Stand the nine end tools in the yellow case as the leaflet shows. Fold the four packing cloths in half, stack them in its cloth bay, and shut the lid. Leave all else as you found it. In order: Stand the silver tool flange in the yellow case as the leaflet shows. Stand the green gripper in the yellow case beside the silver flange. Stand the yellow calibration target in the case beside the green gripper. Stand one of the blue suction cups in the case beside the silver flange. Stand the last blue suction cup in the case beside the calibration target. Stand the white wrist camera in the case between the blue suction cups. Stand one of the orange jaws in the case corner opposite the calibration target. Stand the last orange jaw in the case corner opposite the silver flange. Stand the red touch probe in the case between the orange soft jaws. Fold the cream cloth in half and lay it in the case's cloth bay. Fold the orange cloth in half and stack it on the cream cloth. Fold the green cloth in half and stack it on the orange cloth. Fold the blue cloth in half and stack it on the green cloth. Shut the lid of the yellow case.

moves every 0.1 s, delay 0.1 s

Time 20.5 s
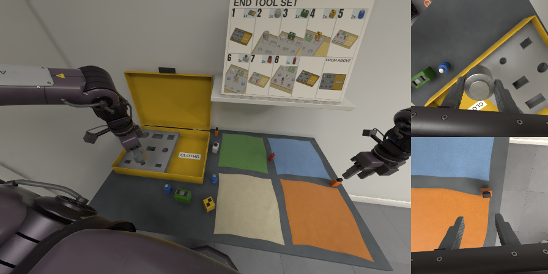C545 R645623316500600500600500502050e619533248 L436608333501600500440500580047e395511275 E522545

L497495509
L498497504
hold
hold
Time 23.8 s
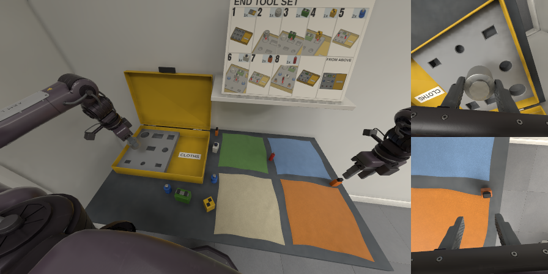C545 R645622316500600500600500502050e620533247 L419619358514598516425500567047e382551278 E522545

L510500512502505498500e505504513
L509498512502505498500
L509496512503505498500
L507495512503504498500
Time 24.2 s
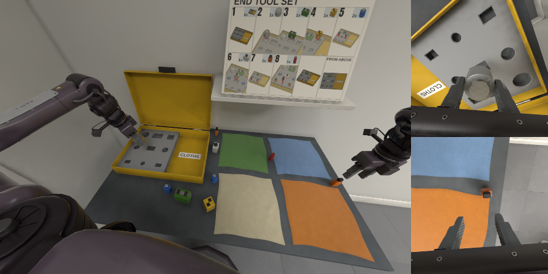C545 R645622316500600500600500502050e620533247 L423619364518597517430500572047e383553283 E522545

L505493512502504498500e506499512
L503491512501504498500e506499512
L502491511502504498500e505500511
L500491510502503499500e505501509
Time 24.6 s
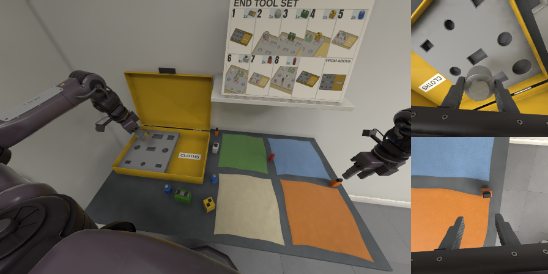C545 R645623316500600500600500502050e620533247 L425618370522596519435500576047e385554287 E522545

L499489509502503499500e505500510
Re498501505 L499488508501502499500e505487508
L498489507501502499500e505485506
Re497502504 L495485509502501498500e505484507
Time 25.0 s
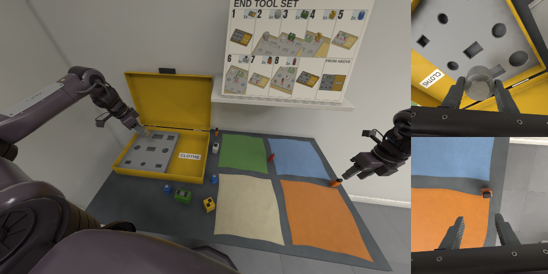C545 R645623316500600500600500502050e620534247 L425616373525595519438500579047e386554289 E522545

L493484509
L491482508501501499500
L492484506501501499500
L496491503
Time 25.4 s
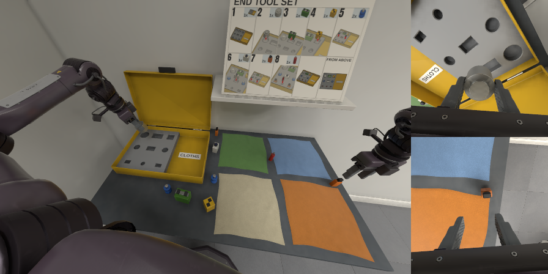C545 R645622316500600500600500502050e619533247 L423611376527594520440500580047e388549291 E522545

L499496501501500500500
L500496500
hold
hold
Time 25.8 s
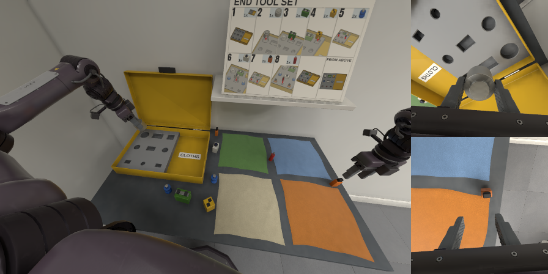C545 R645622316500600500600500502050e619533247 L422608378527594521440500580047e388548291 E522545

hold
hold
hold
L502498498
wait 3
L498500502499500501500
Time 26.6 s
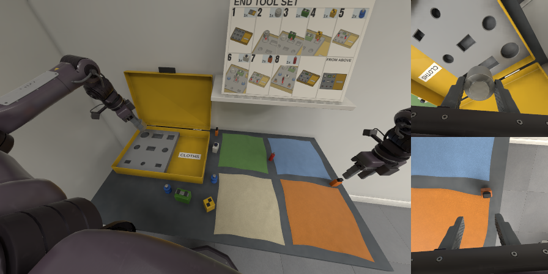C545 R645622316500600500600500502050e619533247 L422608378527594521440500580047e388548291 E522545

L496502507497500503500e512486516
L494506512495500506500e519479523
L492509516495500509500
L489513519494500510500
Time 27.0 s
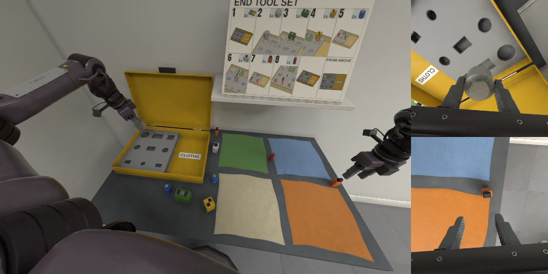C545 R645622316500600500600500502050e620533247 L421610381523596516440501580047e392543297 E522545

L488516520493500510500
L488518520493500509500
L489519519495500508500
L491518515496500507500
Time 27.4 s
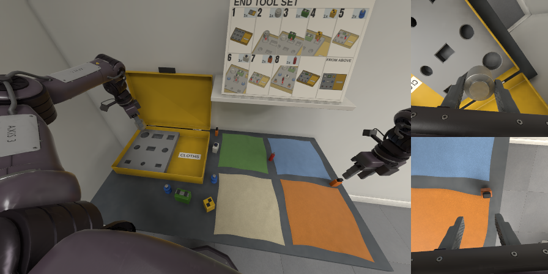C545 R645622316500600500600500502050e619533247 L415618390509599505440501580047e409538312 E522545

L493515511497500505500
L496509507499500503500
L497505503500500502500
hold
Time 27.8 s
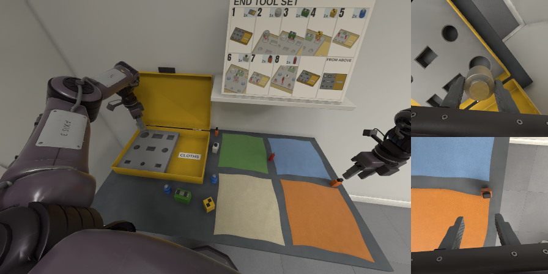C545 R645622316500600500600500502050e619533246 L412625396501600500440501580047e424544322 E522545

L500499497500500501500
hold
hold
hold
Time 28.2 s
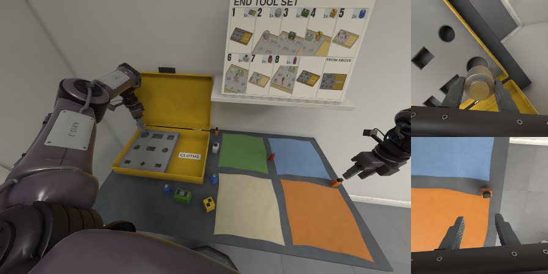C545 R645622316500600500600500502050e619533247 L411626397500600500440500580047e427546323 E522545

hold
L501498496
L501498495
hold
hold
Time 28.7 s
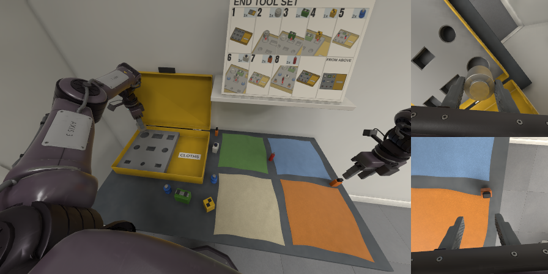C545 R645622316500600500600500502050e619533247 L411626397500600500440500580047e426545323 E522545

hold
L501501497
L500504496
L500507495
L500509495500499500500
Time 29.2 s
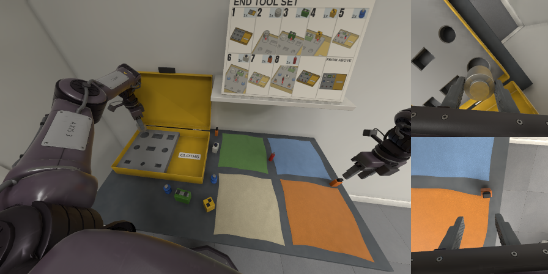C545 R645622316500600500600500502050e619533247 L411627396500600500440500580047e425545322 E522545

L500511496
L501512496
L501511497
L500508497
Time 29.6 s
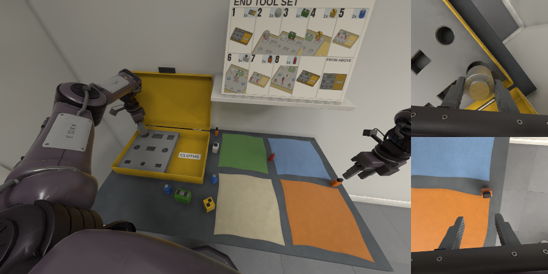C545 R645622316500600500600500502050e619533247 L411633396500600500440500580047e424548322 E522545

L501505497
L501503497
hold
hold
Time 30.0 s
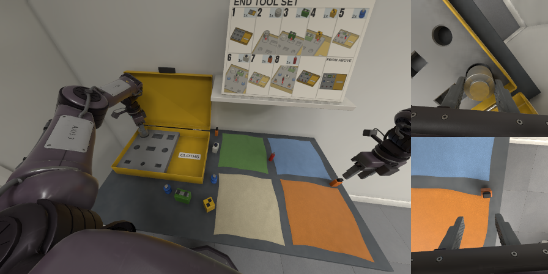C545 R645622316500600500600500502050e619533247 L411636396500600500440500580047e424550322 E522545

hold
L501500497
L501501497
L500503497
L500505497
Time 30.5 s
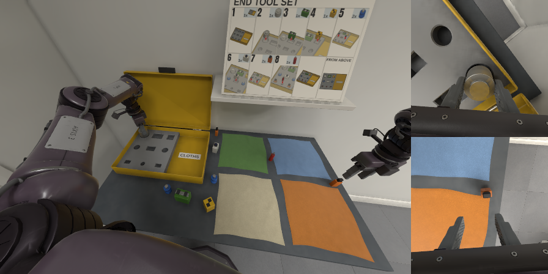C545 R645622316500600500600500502050e619533247 L411637396500600500440500580047e424550322 E522545

L501506497
L501506498500501500500
L501506498
L500505497
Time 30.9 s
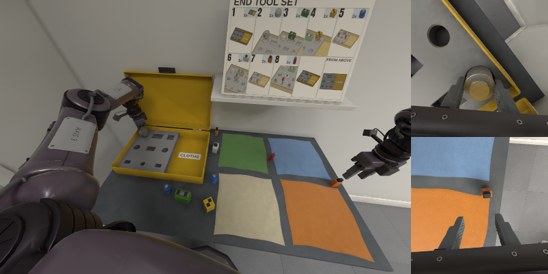C545 R645622316500600500600500502050e619533247 L411641396500600500440500580047e425552323 E522545

L501502497
L501500497
L501499497
hold
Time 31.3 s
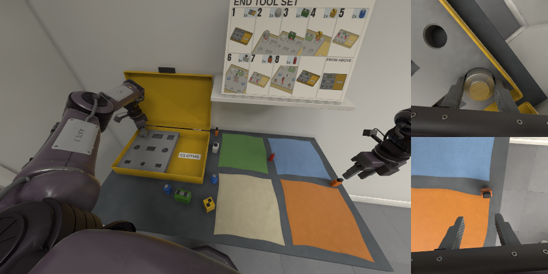C545 R645622316500600500600500502050e619533247 L411643396500600500440500580047e425553323 E522545

hold
L501499497500500500515
hold
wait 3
L500499497
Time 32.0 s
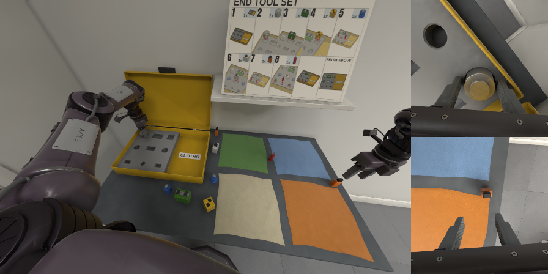C545 R645622316500600500600500502050e619533247 L411643396500600500440500580062e425554323 E522545

hold
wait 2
L501493497
L501486497501500500497
L501477497
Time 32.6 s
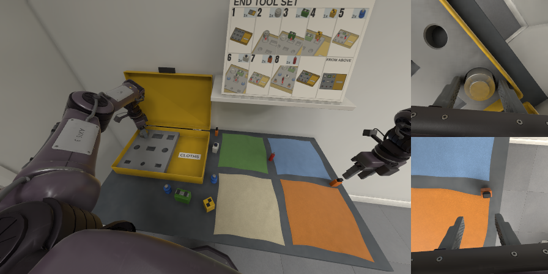C545 R645622316500600500600500502050e619533247 L411643396500600499440500580062e425553323 E522545

L501471495
L510473488500503500500
L519478479499507500500
L525484474499510500500
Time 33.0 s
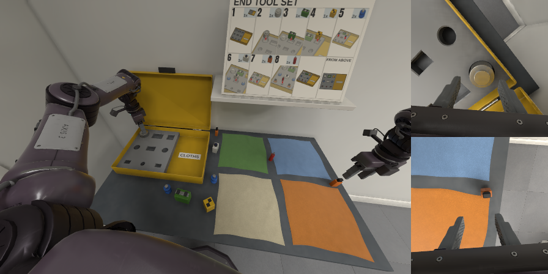C545 R645622316500600500600500502050e619533247 L412633395500600501441500581062e419546320 E522545

L529490471500511500500
L530495470500511500500
L530497470500511500500
L530498470500511500500
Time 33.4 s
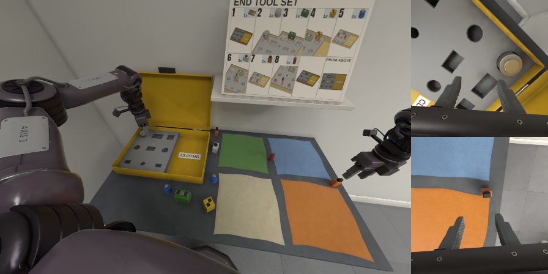C545 R645622316500600500600500502050e619533247 L425627383500600501455499590059e407541312 E522545

L530499471500510500500
L531500471499509500500
L531499471499508499500
L530499471500508499500e500497499
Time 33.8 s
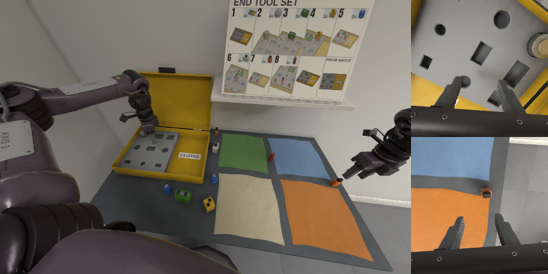C545 R645622316500600500600500502050e619533247 L439627370499600501470499595059e402542308 E522545

L530499471500508500500
L530499471499508500500
L529500470499508500500
L528500469500509500500
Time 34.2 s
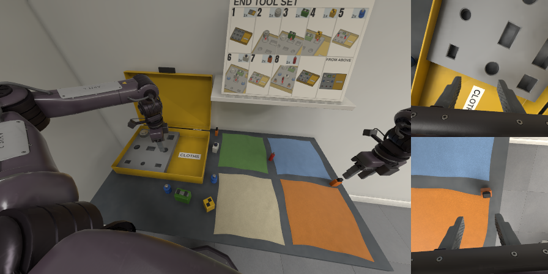C545 R645622316500600500600500502050e619533247 L452626358499600500482499598059e401541307 E522545

L527500469500509499500
L525499467500508499500
L523500466500508500500e507495505
L521500465499509500500
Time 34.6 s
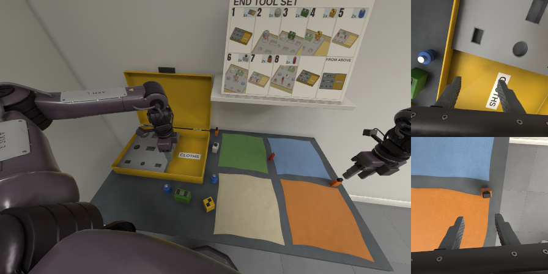C545 R645622316500600500600500502050e619533247 L463626346500600501493499600059e402541308 E522545

L520501464499510500500
L518502463500509500500
L515503462500509499500
L513505461499509499500
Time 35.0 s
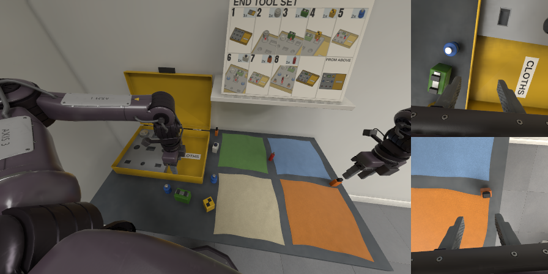C545 R645622316500600500600500502050e619533247 L472627331499600501507500600059e405540310 E522545

L512505462500509500500
L509504467500507500500e513496508
L507504473499506500500e511495507
L504503481500504500500
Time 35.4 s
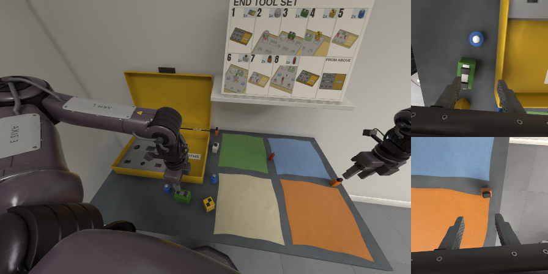C545 R645622316500600500600500502050e619533248 L478630313500600501521499598059e408539313 E522545

L502501487500503500500
L501500493
hold
hold
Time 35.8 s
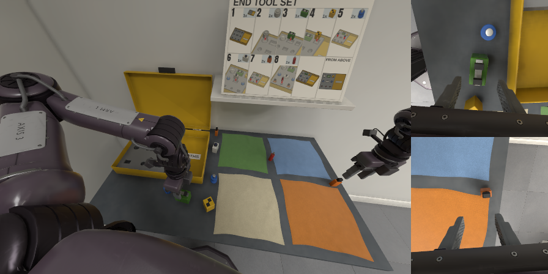C545 R645622316500600500600500502050e619533248 L480630307499600501526500597059e411538314 E522545

hold
hold
L499500501
L498500502
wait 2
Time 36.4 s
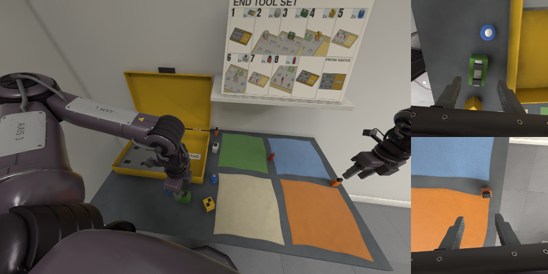C545 R645622316500600500600500502050e619533248 L479631308500600500526500597059e410539314 E522545

hold
L499503499
L499507498
L498512498500500499500
L497516497
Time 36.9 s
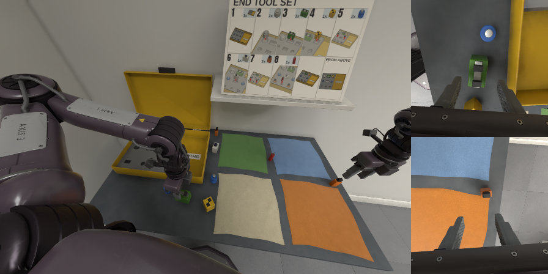C545 R645622316500600500600500502050e619533248 L479632308500600500526500597059e411540314 E522545

L497519498
L499520499
L499519499
L500516499
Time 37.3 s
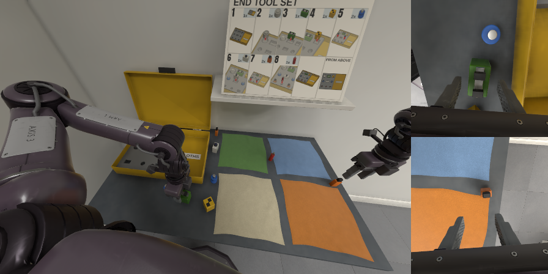C545 R645622316500600500600500502050e619533248 L479640307500600500526500597059e411544315 E522545

L499511499
L499506499
hold
L500500499
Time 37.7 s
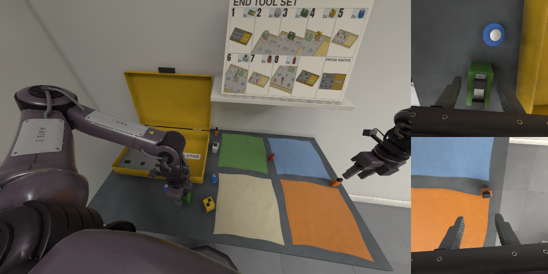C545 R645622316500600500600500502050e619533247 L479646307500600500526500597059e412546316 E522545

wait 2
L499500499500500500460
L499500499500500500460
L499499499500500500460
hold
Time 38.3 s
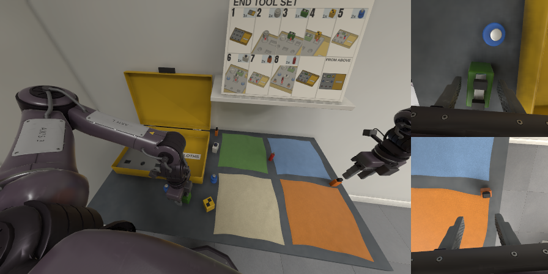C545 R645622316500600500600500502050e619533247 L479646307500600500526500597059e412546317 E522545

L500500500500500500460
L500500500500500500464
hold
hold
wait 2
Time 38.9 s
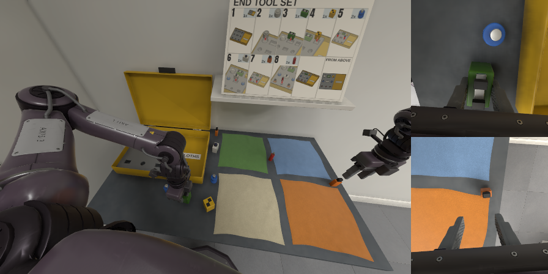C545 R645622316500600500600500502050e619533248 L479646307500600500526500597036e412546317 E522545

L500493499
L500486499e498491498
L499477499e497487496
L498469501e493486493
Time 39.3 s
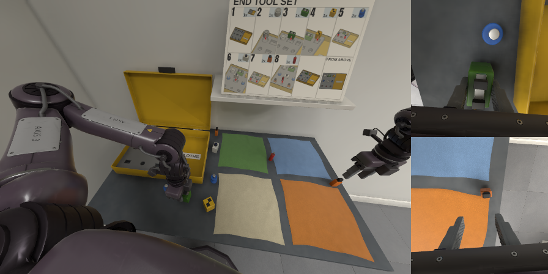C545 R645622316500600500600500502050e619533247 L479642307500600500526500597036e412544316 E522545

L495465508e489487490
L491467517500499500500e485491487
L486475527e484496486
L483484534500498500500e486495487
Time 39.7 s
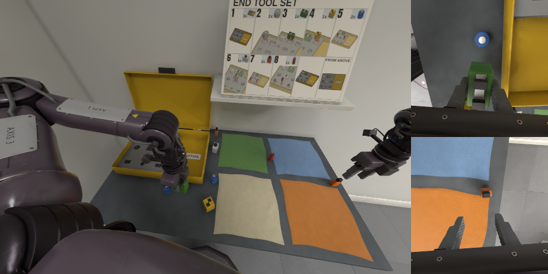C545 R645623316500600500600500502050e619533248 L477629311501600500525500597036e406540311 E522545

L481491537e491496490
L479495537501498500500e493499492
L478497537501498500500
L478497537500498500500
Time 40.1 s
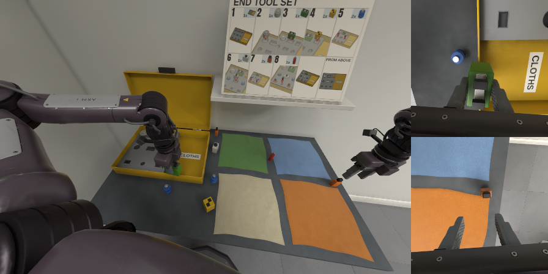C545 R645622316500600500600500502050e619533247 L469625327501600500523500597036e400539305 E522545

L478498536500498501500
L478498536501498501500
L479498536501498500500
L478498536
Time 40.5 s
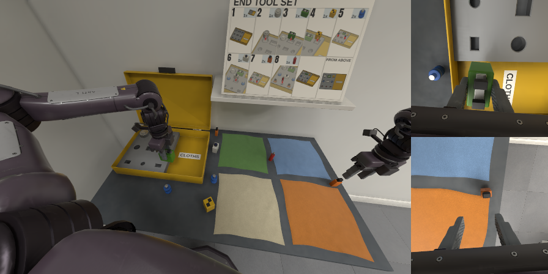C545 R645622316500600500600500502050e619533247 L459624343500600500520500598036e399540304 E522545

L478498536501498500500e509494507
L479498536
L479498537501498500500
L479499536
